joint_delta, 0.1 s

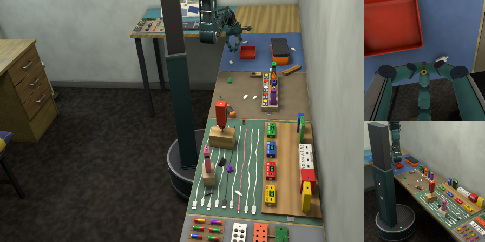R joints -63 -12 111 -20 -68 -155, 238 218 75, 0 -12 -99, -79 -61 7, 6, tips 0 -12 151, 9 5 150, -9 5 150. Torso joints 811. Base. Camera -112 -1834 1148, -1 79 -61, 99 -7 -10

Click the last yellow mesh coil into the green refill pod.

R559465579480439544494t500512494i486491490m516491489 B500500500
